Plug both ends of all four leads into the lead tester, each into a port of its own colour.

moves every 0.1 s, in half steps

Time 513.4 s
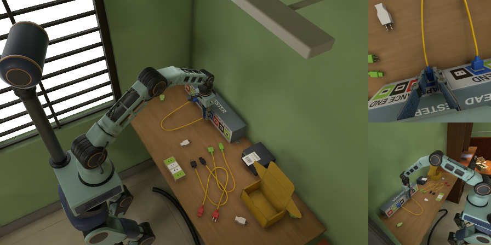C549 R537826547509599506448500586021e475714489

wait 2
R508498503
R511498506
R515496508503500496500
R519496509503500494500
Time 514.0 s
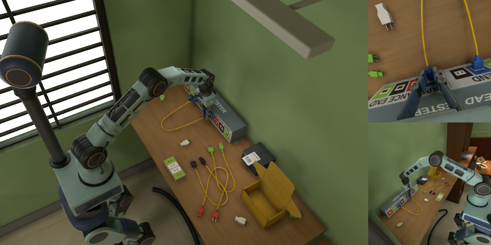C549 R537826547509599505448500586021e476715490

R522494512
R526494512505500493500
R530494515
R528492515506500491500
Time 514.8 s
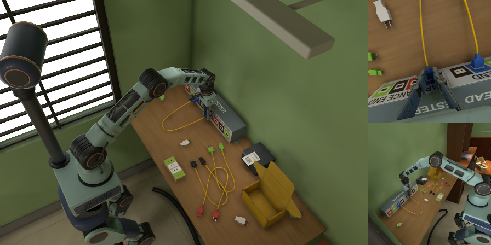C549 R538826548509599505448500586021e476717490

R547488524508500487500
R552486527508500485500
R504506503500500500500
hold
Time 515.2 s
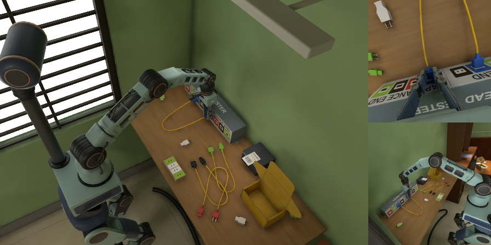C549 R539826548508600505449500586021e476717490

hold
hold
hold
hold
R502502500500500500500
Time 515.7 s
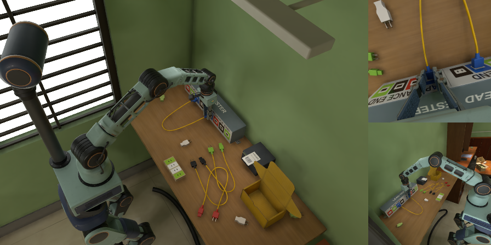C549 R539826548509600505449500586021e476717490

hold
hold
hold
R500500500
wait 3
R500500500500500500523
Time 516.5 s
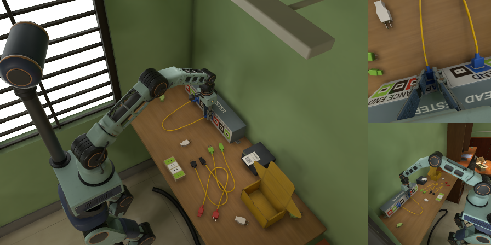C549 R539826548509600505449500586021e476716490

hold
hold
hold
hold
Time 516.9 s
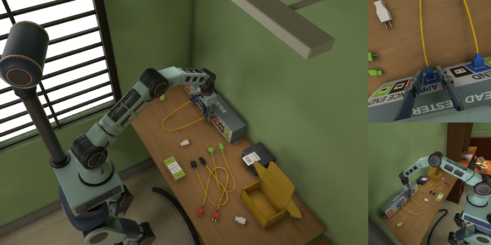C549 R539826548509600505449500586044e476716490

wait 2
R500496500
R498490498
R495474491
R491460480498498502500
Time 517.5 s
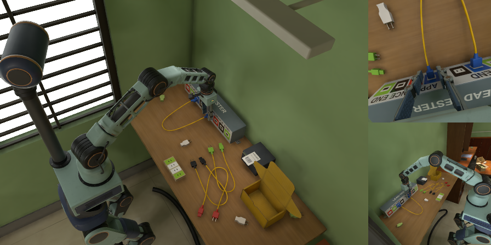C549 R538823547509600505449500586044e475714489

R489456458495494505500
R487464431494490509500
R487476405492484513500
R486486386488480514500
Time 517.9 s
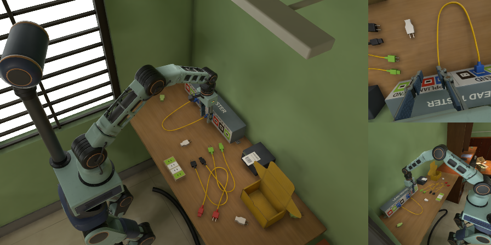C549 R535815533503600501442501582044e475705481

R485494378486480514500
R486498374485480516500
R488502374483478516500
R492508375484478514500
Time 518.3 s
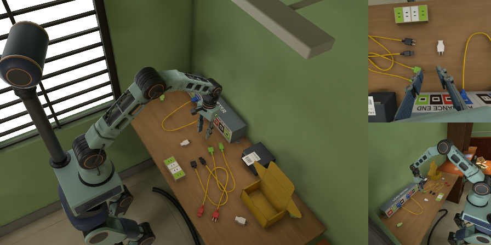C549 R532815506493599490430502571044e476699470

R496512386484482512500
R503516397487486508500
R503514430491492505500
R503510456495496503500
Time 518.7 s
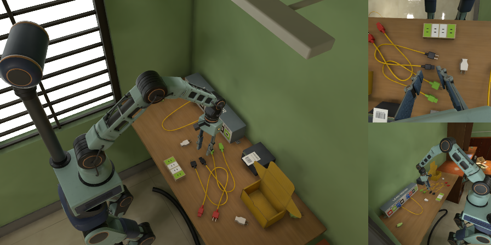C549 R532818484488597481422503563044e478698464

R501506482
R501504492
hold
hold
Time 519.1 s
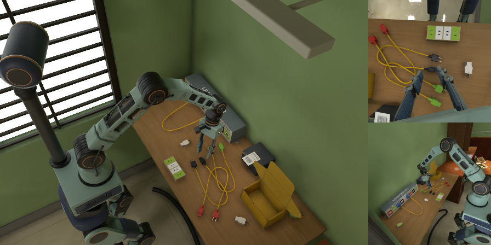C549 R532818481487597480422503562044e478698463

hold
R500500498500510502500
R499500496499524504500
R499502492499540506500
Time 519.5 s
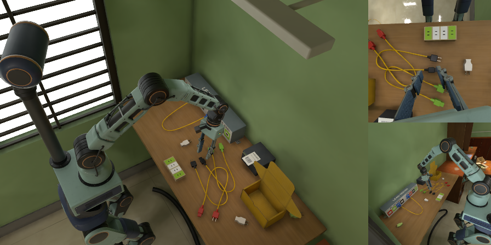C549 R532818481483597481430502572044e479699463

R500502488499554508500
R502500488498564512500
R502500488500568514500
R502502488500568514500
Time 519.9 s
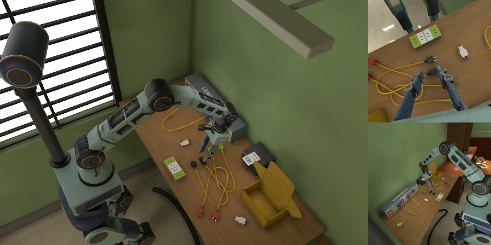C549 R532819478468594493472498596044e484703461

R504500490501568516500
R505500493503566519500
R506504491505566519500
R505504493507566517500
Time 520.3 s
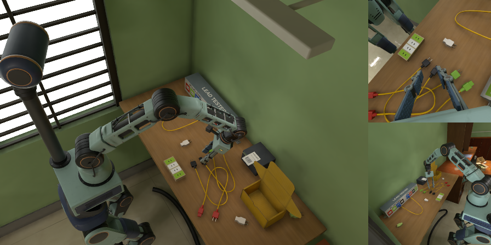C549 R533819476457589515523495597044e490709454

R505504493507564517500
R505506495507562519500
R503510496509562520500
R502516498511560518500
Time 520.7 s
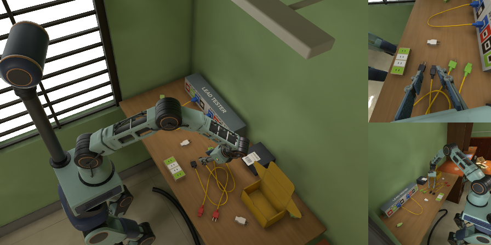C549 R534821475458581541566497575044e493711445

R502518500511556518500
R497526506508542513500
R497530508505530509500
R497526508503516505500
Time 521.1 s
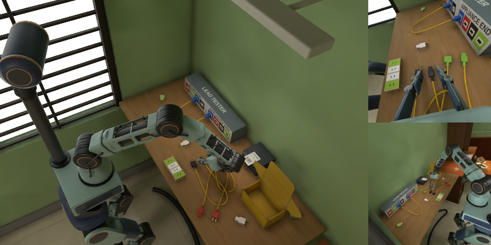C549 R534826476465575557585500552044e495713439

R497518504
R498510502500500500500
R498504502
hold
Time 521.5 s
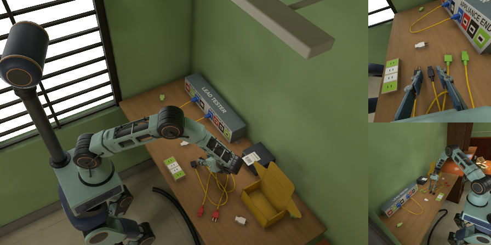C549 R533829477465574557586500552044e495714438

hold
R500502500500500500487
R500504502
R500508502
R499510504
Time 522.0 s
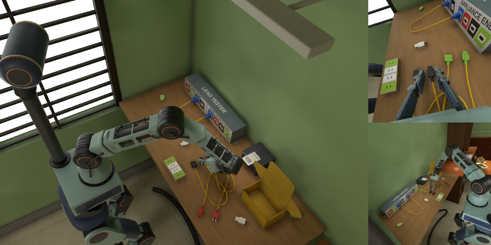C549 R533830477465574557586500552031e496715439

R499510504
R501508504
R502508502
R500510500
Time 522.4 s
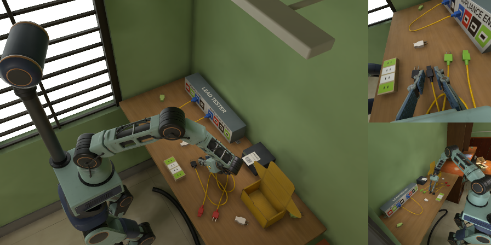C549 R533832478465574557586500552031e496716439

R500512500
R500512500
R500510500
R500510500
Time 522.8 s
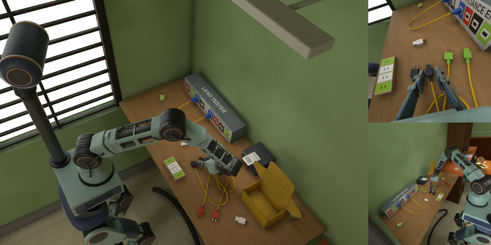C549 R533834478465574557586500552031e497718439

R500508500
R500508500
R500506500
R500500500
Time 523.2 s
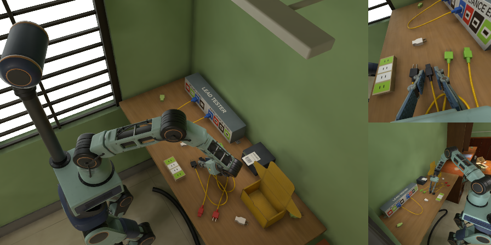C549 R533835478465574557586500552031e498719439

hold
hold
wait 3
R500500500500500500469
hold
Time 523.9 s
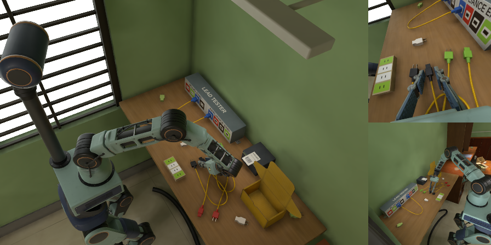C549 R533835478465574557586500552028e498719439

hold
hold
hold
hold
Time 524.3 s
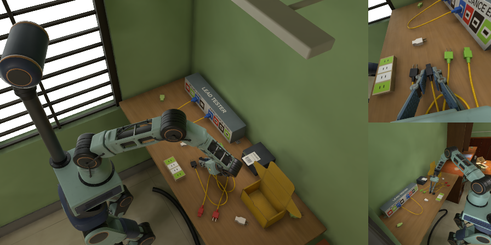C549 R533835478465574557586500552021e498719439

hold
R500492500
R500480500500498500500
R497462493500488500500
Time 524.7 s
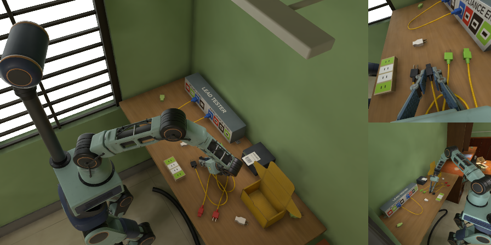C549 R533833478465574557585500552021e497718439

R494448487500474500500
R490444476498458500500
R488448464498446500500
R487458455500440500500
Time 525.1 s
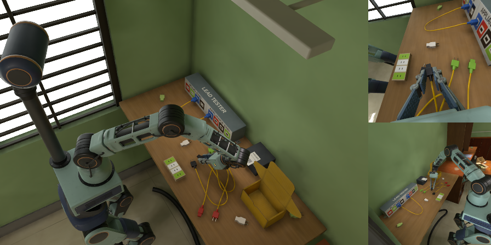C549 R531822473451575544567500574021e496715441

R488468449500438502500
R490476450500436502500
R494480448500436500500
R498486449500438500500
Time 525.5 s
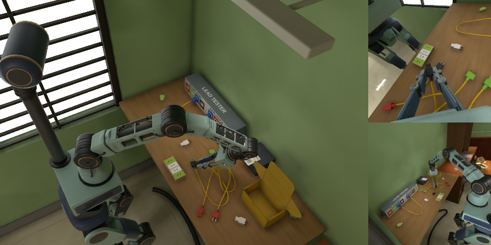C549 R529815461436575517525500597021e498720445

R502490450498438500500
R504494450498438500500
R508496449500436500500
R514500450500436500500
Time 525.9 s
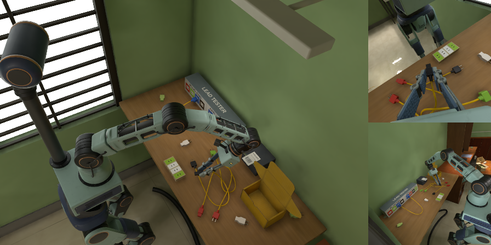C549 R530814450435575486478500598021e498721450

R518504450498438500500
R522508451498438500500
R526510454500438500500
R532518454500436500500
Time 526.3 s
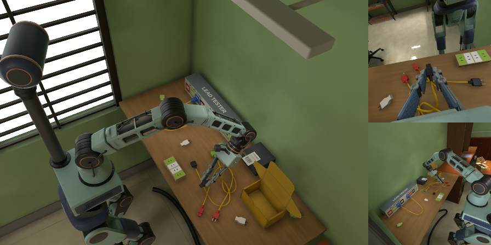C549 R535815439449575458436500577021e496719454

R535524457500438498500
R535536461500442498500
R531546469500448500500
R524554478500462500500
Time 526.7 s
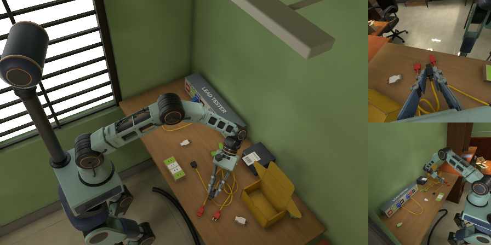C549 R542823430471574440409500542021e494717457

R514552488500478498500
R505540495500490498500
R502524498
R500514500
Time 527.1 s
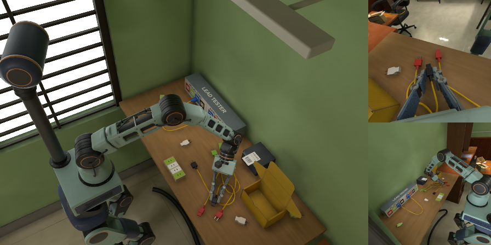C549 R544831429478574437405500533021e496721459

hold
hold
R500500500
hold
hold
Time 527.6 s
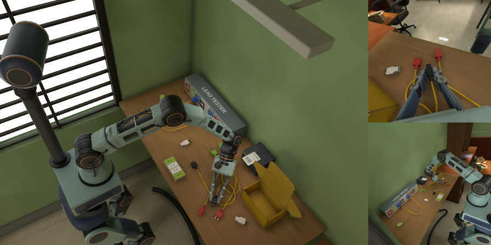C549 R544832429478575437406500533021e496721459

hold
R498500498
R497502493
R497502491
R497502493
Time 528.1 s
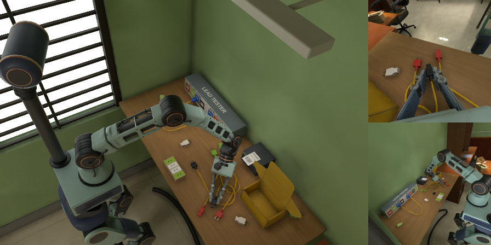C549 R544833428478575437406500533021e496721458

R495502493
R495504491
R497504491
R497502493500500502500
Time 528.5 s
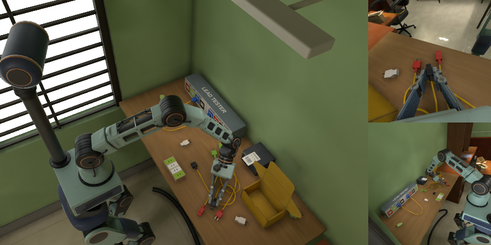C549 R543833426478575437406500533021e496721458

R497504495
R498508498
R500510500
R500508500
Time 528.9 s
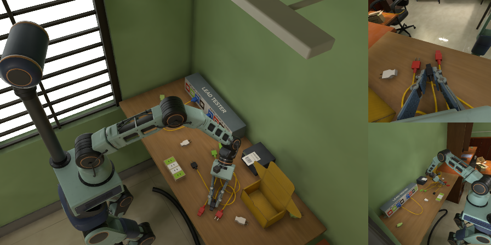C549 R543835425477574437406499533021e496722457

R500508500
R500500500
hold
hold
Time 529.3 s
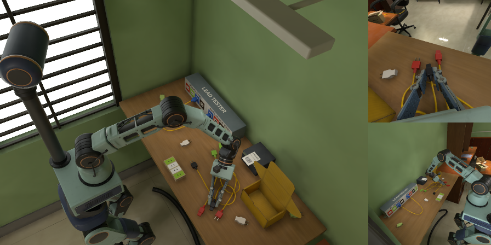C549 R543835425478574437406500533021e496722458

hold
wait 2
R500500500500500500523
hold
hold
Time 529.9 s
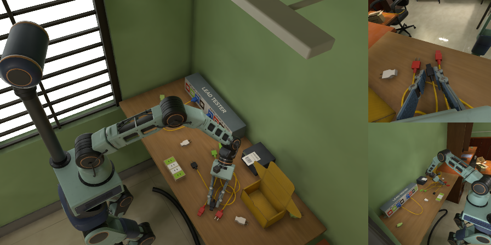C549 R542835425478574437406500533032e496722458

hold
hold
hold
R500498500
R500490500
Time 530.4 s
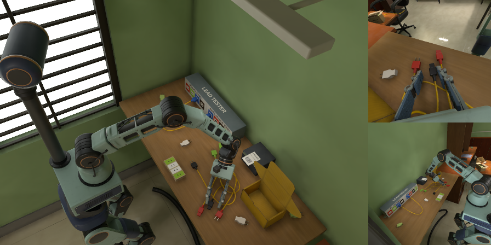C549 R543835425478574437406500533044e496722458

R500478502
R499462504500506500500
R500448512500516500500
R500440524500532500500
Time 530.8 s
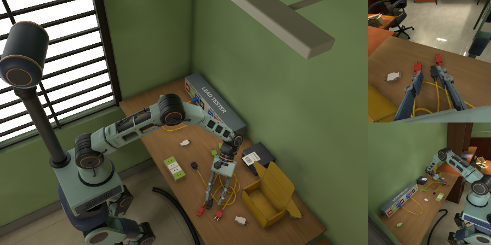C549 R543827427475574438408500538044e495718457

R498438538500544500500
R498446548500554500500
R497456556500560500500
R496464560500562500500
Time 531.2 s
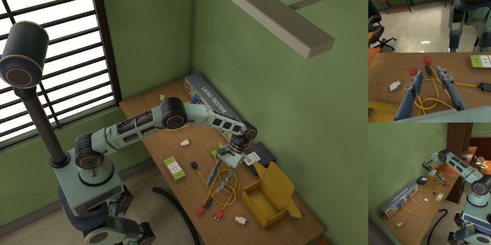C549 R542815437454575453429500570044e497723456

R496470562498562500500
R498476562498562502500
R498482561500564502500
R500488561500564500500
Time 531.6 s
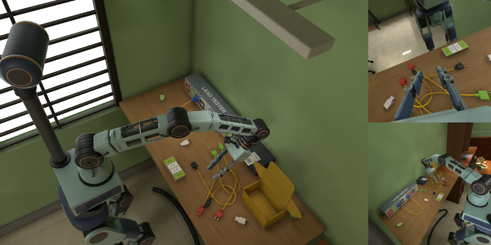C549 R542809451438575478467501595044e502733453

R500490561500562500500
R502494561502562500500
R506496562502562500500
R508498560500562500500
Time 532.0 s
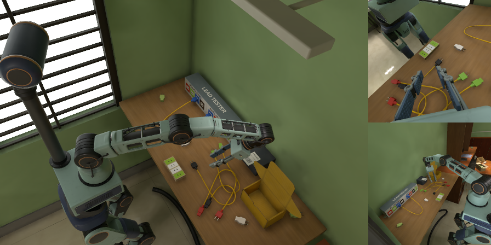C549 R542807464435575508513501599044e503736448

R512504561500562500500
R517508559502562498500
R519512560502564498500
R523516558502562498500
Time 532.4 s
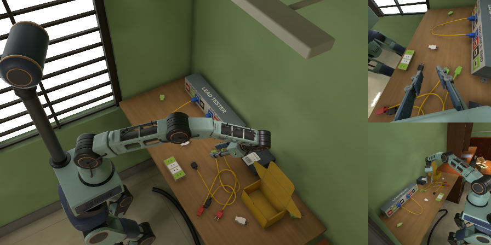C549 R546809477445575537556501583044e501728444

R527522559502562498500
R531530556502562500500
R534536554502562500500
R534546550502558498500
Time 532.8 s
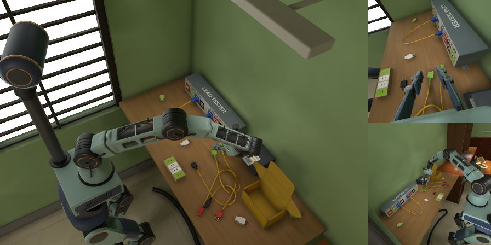C549 R552815490467575558588500548044e498721442

R529552543500552498500
R521554534500538500500
R512548526500524500500
R504534515500512498500
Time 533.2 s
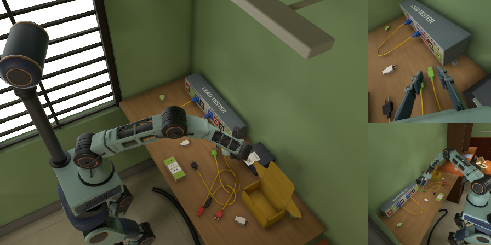C549 R557826498486574566598501520044e498720443

R499520508
R500510502
hold
R500500500
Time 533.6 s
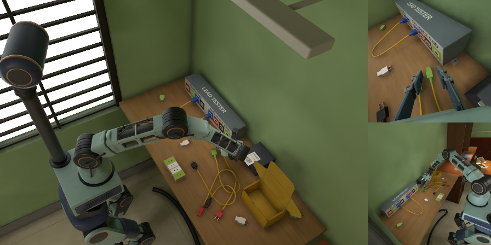C549 R557829499488574566598500519044e498721444

hold
hold
R500500500500500500487
R498502500
R498506500
